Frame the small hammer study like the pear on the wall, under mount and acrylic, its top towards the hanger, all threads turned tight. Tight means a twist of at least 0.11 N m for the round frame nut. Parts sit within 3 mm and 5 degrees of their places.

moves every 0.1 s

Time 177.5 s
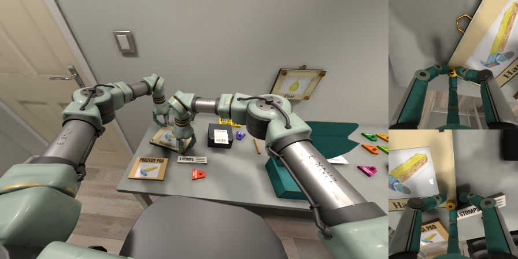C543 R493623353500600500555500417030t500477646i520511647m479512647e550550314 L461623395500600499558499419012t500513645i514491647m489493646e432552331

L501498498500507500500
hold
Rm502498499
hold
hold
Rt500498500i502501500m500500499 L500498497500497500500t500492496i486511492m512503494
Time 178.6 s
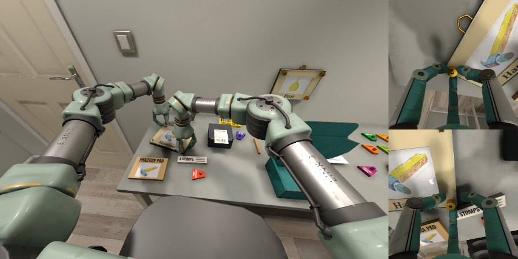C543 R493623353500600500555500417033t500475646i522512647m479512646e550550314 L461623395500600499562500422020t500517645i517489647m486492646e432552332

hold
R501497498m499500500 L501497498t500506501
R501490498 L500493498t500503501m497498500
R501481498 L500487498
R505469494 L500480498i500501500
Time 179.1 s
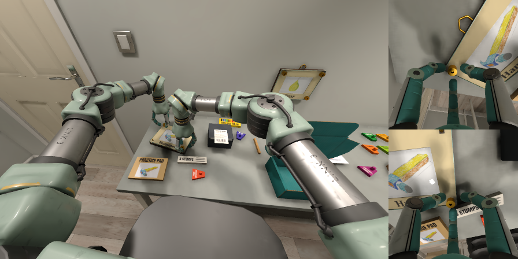C543 R493620353500600500555500417034t500475646i522512647m478512646e550549314 L461621395500600499563500422033t500524646i522487646m479488646e432552331

R511462488 L501473496501500500500
R525464473 L505469491501499500500
R540470459 L510468483501498500500
R552477446 L518473472501496500500
R559481439 L526480462500495500500
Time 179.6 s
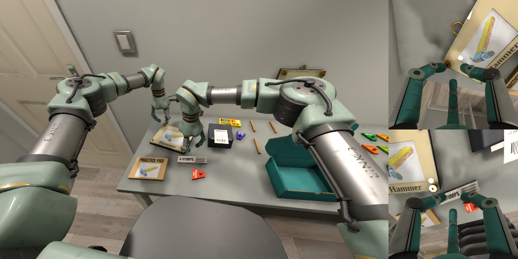C543 R502609343500600500555500417034t500475646i522512647m478512646e565539313 L463612392500600500564500423033t500524646i522488646m479488646e429545330

R562483435 L532485453500493500500
R564484434 L534489448500493500500
R567485435 L535489446500492500500
R570487438499499500500 L536490445500492500500
R573489441 L537490444499492499500
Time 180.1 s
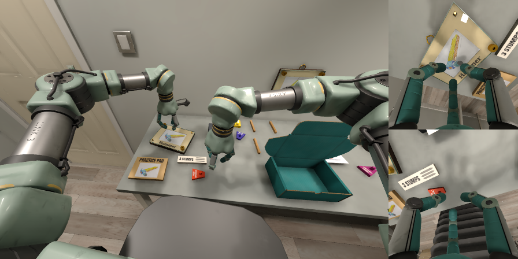C542 R518604320500600501556501417034t500475646i522512647m478512646e584534307 L467608373499600501572501431033t500524646i522488646m479488646e413542328

R576491445499498500500 L537490444500492499500
R579493450 L537490444499492499500
R581495454499497499500 L537490445500493500500e511501504
R583497459499497499500 L539490446499493500500e517502506
R585498463499497499500 L540491447500494500500e521501507
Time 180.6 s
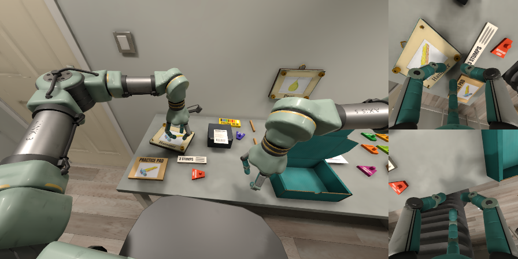C542 R545602304500600500559500419034t500475646i522512647m478512646e612532287 L479605355500600501578501437033t500524646i522488646m479488646e414540329

R586499467500497500500 L541492448499494500500
R587499470500497500500 L542493448500495500500
R587499474 L544494450500496500500
R588499478 L546495451500497500500
R589499483 L547496453
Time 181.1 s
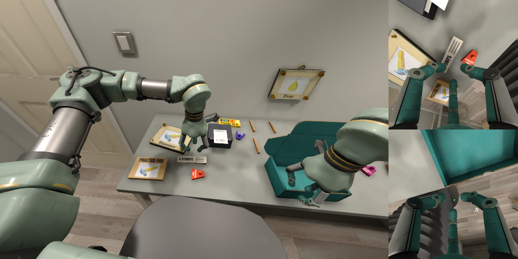C542 R583601291499600500560501420034t500475646i522512647m478512646e637537251 L500602334499600501581501442033t500524646i522488646m479488646e429539332

R590499486 L548497455499498500500
R590499489 L548498457
R590499490 L546498460
R588499492 L543498463
R584499493 L538498467500500499500
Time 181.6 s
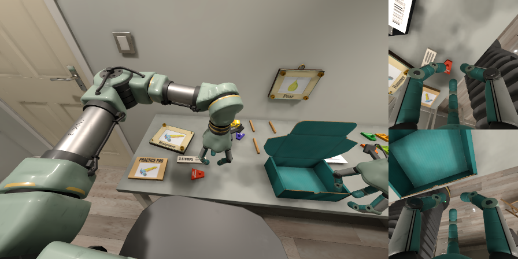C542 R613601288499600500560501420034t500475646i522512647m478512646e642548223 L516601321499600500582501443033t500524646i522488646m479488646e448539334

R574499494 L532498472
R564498494 L527498477
R549498496 L521498482
R536498497 L515499486
R522498498 L509499491
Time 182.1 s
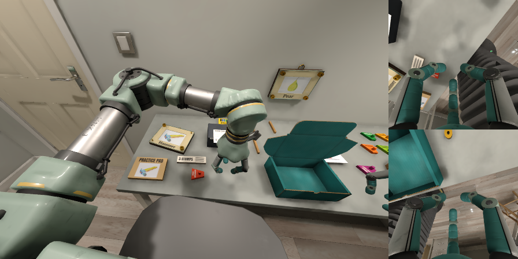C542 R638602286499600500560501420034t500475646i522512647m478512646e642552216 L527601312500600500582501443033t500524646i522488646m479488646e459539333

L504499495
hold
R500498499500499499500
hold
hold
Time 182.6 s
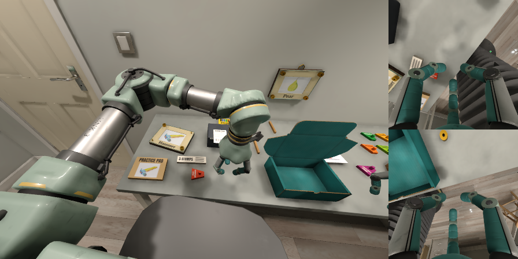C542 R640601285500600500561500421034t500475646i522512647m478512646e642553216 L528601311500600500582500443033t500524646i522488646m479488646e461539332

hold
hold
hold
R498498500 L498499499
R497498500 L497499500
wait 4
B500499500
